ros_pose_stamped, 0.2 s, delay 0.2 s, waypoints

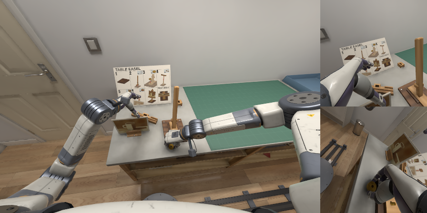R 395 -55 14, 0 0 -100, 16 99 0, 15, tips 15 24 124, 15 64 126, 7 44 67, -10 40 59, -21 40 54. L 518 125 225, 27 -48 -84, -96 -10 -25, 96, tips 15 12 123, 21 -106 124, 4 -106 125, -13 -107 122, -28 -104 102. Base. Camera 130 2 628, 69 1 -72, 2 -100 0
right_pose: {position: {x: 0.3947, y: -0.0551, z: 0.0140}, orientation: {x: 0.078, y: 0.997, z: -0.001, w: 0.002}}
right_gripper: {position: 0.0146}
right_thumb: {thumb_x: 0.0152, thumb_y: 0.0243, thumb_z: 0.1245}
right_index: {index_x: 0.0151, index_y: 0.0638, index_z: 0.1256}
right_middle: {middle_x: 0.0066, middle_y: 0.0439, middle_z: 0.0673}
right_ring: {ring_x: -0.0099, ring_y: 0.0405, ring_z: 0.0592}
right_little: {little_x: -0.0215, little_y: 0.0402, little_z: 0.0538}
left_pose: {position: {x: 0.5184, y: 0.1254, z: 0.2248}, orientation: {x: 0.689, y: -0.666, z: 0.273, w: 0.081}}
left_gripper: {position: 0.0960}
left_thumb: {thumb_x: 0.0150, thumb_y: 0.0120, thumb_z: 0.1231}
left_index: {index_x: 0.0211, index_y: -0.1057, index_z: 0.1242}
left_middle: {middle_x: 0.0040, middle_y: -0.1062, middle_z: 0.1253}
left_ring: {ring_x: -0.0126, ring_y: -0.1069, ring_z: 0.1215}
left_little: {little_x: -0.0282, little_y: -0.1044, little_z: 0.1022}
base: {forward: 0.0000, left: 0.0000, turn_left: 0.000}

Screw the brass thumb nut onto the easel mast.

right_pose: {position: {x: 0.3965, y: -0.0559, z: 0.0402}, orientation: {x: 0.154, y: 0.988, z: 0.000, w: 0.006}}
right_gripper: {position: 0.0000}
right_thumb: {thumb_x: 0.0160, thumb_y: 0.0381, thumb_z: 0.1215}
right_index: {index_x: 0.0171, index_y: 0.0506, index_z: 0.1217}
right_middle: {middle_x: 0.0067, middle_y: 0.0449, middle_z: 0.0635}
right_ring: {ring_x: -0.0099, ring_y: 0.0421, ring_z: 0.0560}
right_little: {little_x: -0.0216, little_y: 0.0414, little_z: 0.0507}
left_pose: {position: {x: 0.5182, y: 0.1257, z: 0.2249}, orientation: {x: 0.689, y: -0.666, z: 0.275, w: 0.082}}
base: {forward: 0.0000, left: 0.0001, turn_left: 0.000}
